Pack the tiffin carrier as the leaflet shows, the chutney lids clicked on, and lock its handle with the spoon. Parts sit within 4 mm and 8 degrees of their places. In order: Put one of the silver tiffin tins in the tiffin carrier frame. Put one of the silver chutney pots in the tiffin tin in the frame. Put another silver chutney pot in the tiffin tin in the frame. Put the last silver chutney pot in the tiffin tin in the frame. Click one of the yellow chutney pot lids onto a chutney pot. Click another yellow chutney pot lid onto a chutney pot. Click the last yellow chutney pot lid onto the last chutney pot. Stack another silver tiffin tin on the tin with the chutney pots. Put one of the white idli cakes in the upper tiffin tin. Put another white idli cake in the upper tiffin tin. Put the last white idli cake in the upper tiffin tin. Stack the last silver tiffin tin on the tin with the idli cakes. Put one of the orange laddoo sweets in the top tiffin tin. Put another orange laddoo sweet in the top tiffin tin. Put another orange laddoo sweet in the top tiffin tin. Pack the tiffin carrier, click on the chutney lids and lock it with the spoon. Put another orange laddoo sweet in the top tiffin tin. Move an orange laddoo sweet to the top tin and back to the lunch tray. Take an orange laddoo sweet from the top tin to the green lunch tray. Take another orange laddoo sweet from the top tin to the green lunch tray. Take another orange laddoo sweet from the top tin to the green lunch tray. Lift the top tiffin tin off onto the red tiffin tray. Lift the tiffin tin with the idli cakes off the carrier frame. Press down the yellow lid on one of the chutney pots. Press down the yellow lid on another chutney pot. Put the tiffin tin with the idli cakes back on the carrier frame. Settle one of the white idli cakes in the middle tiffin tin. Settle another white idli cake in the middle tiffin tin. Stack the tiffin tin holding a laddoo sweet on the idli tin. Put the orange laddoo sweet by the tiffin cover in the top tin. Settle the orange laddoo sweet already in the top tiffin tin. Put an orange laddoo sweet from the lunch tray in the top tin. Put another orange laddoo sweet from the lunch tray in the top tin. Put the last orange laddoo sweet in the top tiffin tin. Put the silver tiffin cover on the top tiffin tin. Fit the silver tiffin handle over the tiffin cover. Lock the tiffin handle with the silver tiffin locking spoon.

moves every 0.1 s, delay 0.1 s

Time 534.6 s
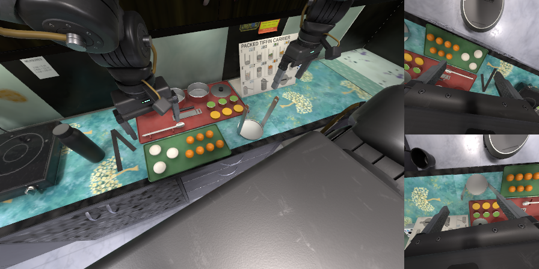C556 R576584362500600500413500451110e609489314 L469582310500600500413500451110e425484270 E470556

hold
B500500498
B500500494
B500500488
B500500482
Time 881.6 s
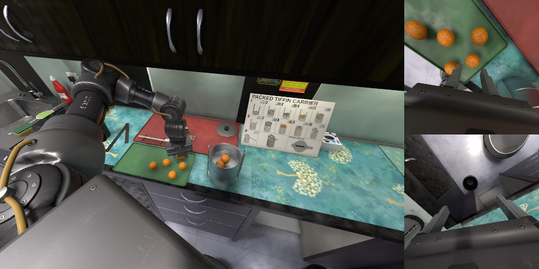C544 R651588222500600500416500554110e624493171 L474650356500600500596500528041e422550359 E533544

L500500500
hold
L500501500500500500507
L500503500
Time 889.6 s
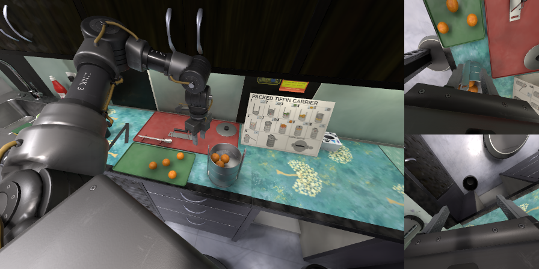C544 R651588222500600500416500554110e624493170 L494619361500600500565500576039e440525358 E533544

L464546518500518499500
L464547517500518499500
L464546516500517500500e473533500
L467540514501515500500e476531498
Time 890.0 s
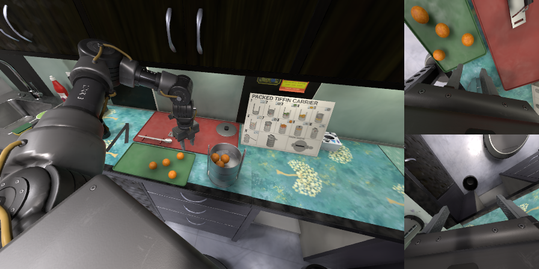C544 R651588222500600500416500554110e624493171 L481637368500600499581500558039e429537359 E533544

L474531511501513500500e480527498
L483520507501509500500e486520498
L490511504501505500500
L496506501
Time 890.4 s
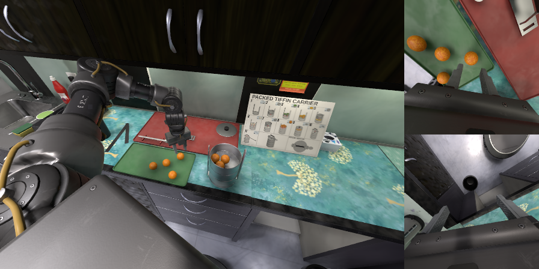C544 R651588222500600500416500554110e624493170 L472649372500600500589500545039e421548359 E533544

hold
hold
hold
L500502500500500500509
L500505500
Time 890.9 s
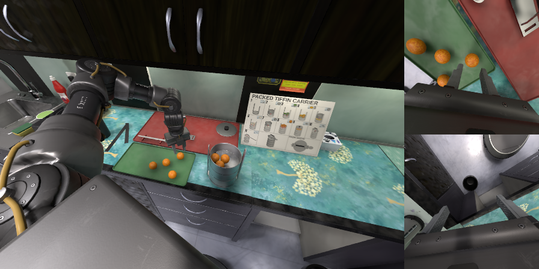C544 R651588222500600500416500554110e624493171 L471649372500600500590500544039e420549359 E533544

L500512500
L500518500
L500521500
L500520500
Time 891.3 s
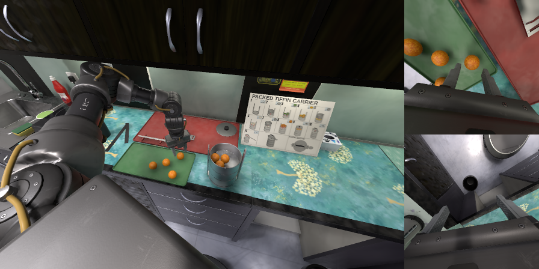C544 R651588222500600500416500554110e624493171 L471654372500600500590500544048e420552359 E533544

L500515500
L500509500500500500500
hold
hold
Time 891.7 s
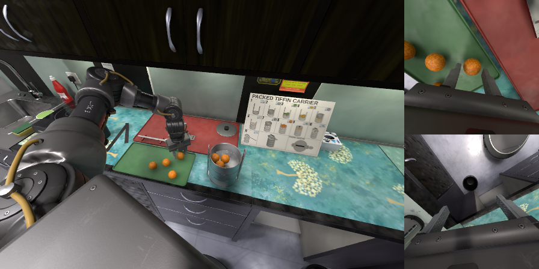C544 R651588222500600500416500554110e624493170 L471660372500600500590500544048e422555359 E533544

hold
L500500500500500500486
hold
hold
hold
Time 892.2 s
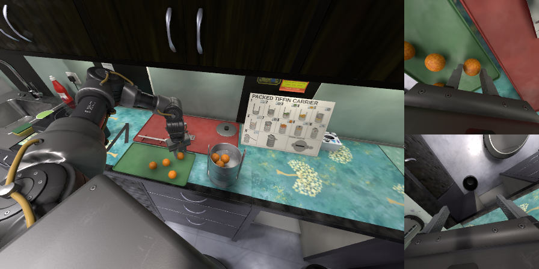C544 R651588222500600500416500554110e624493171 L471660372500600500590500544038e422555359 E533544

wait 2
L500498500500500500496
L500494500
L503486499500501500500
L507476497500502500500
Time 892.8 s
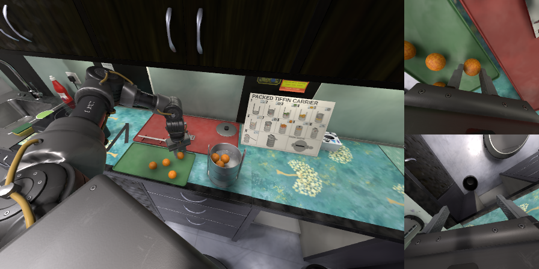C544 R651588222500600500416500554110e624493170 L471658372500600500590500544037e422555359 E533544

L516466494500504500500
L526458491500507500500e517472503
L535455488500510500500e526470504
L540453486500511500500
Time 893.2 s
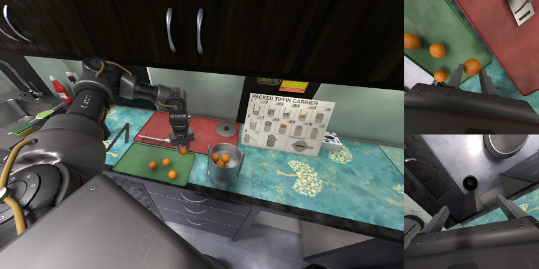C544 R651588222500600500416500554110e624493171 L478646369500600500592499538037e424549360 E533544

L541454486499511501500
L541453487499512501500
L542455489500513500500e537468497
L544458492500513500500e541462493
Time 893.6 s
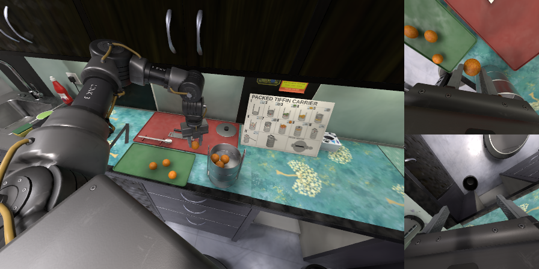C544 R651589222500600500416500554110e624493171 L494628364500600500597500523037e436538361 E533544

L547466495500512500500e545466491
L549477495500510500500e547478492
L546491490500507500500e543493495
L538501483500505500500e537499496
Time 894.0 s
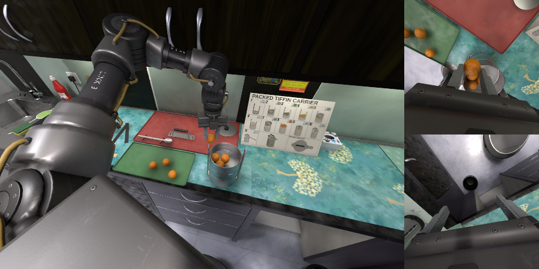C544 R651588222500600500416500554110e623493171 L512615362500600500600500508037e452524358 E533544

L526506482
L515506486500502499500
L506503492
hold
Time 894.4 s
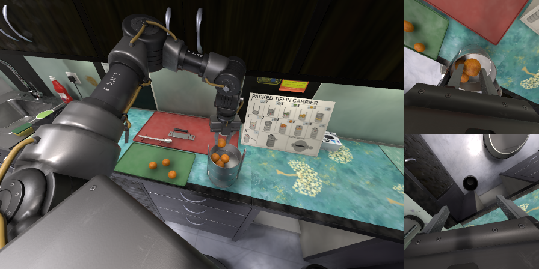C544 R651588222500600500416500554110e623493171 L521617356500600500600500504037e464525357 E533544

L500500499
hold
hold
L500502500500499500500
L500505501
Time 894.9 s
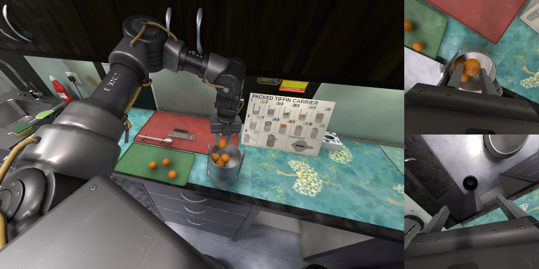C544 R651588222500600500416500554110e623493170 L521617355500600500600500504037e464525357 E533544

L500511501500498500500
L499516501
L499521501
L499524502500499500500
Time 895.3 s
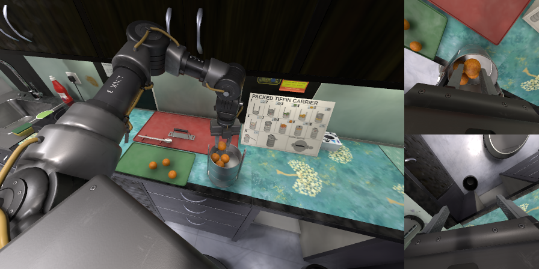C544 R651588222500600500416500554110e624493171 L521622356500600500600500506037e465528357 E533544

L499522502
L499518502
L499512501
L500508500
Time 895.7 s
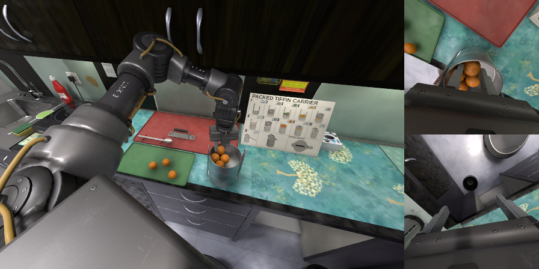C544 R651588222500600500416500554110e624493170 L521630356500600500600500507037e466534359 E533544

hold
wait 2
L500500500500500500510
hold
hold
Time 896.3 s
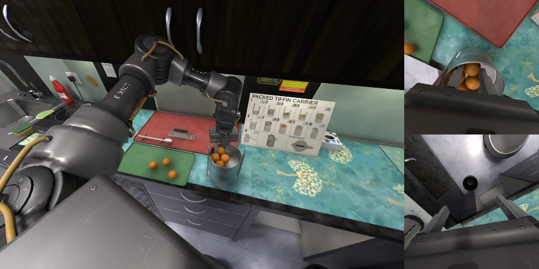C544 R651588222500600500416500554110e624493171 L521631356500600500600500507037e466535359 E533544

hold
L499499499
L499497499500500500492
L500493500
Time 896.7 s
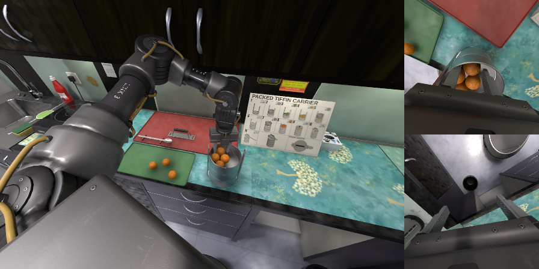C544 R651588222500600500416500554110e624493171 L521631356500600500600500507047e466535359 E533544

L501485499
L502478498
L502472498e498479495
L499470498500501500500e496477494
